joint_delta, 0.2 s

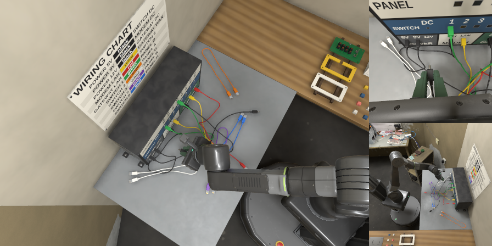R joints -40 35 87 -20 32 36, 582 309 911, 47 15 -87, 32 -95 1, 12. Torso joints 358. Base. Camera 436 434 1878, 23 -20 -95, -68 -73 -1

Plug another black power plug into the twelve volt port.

R507570461457474560488 B500500500
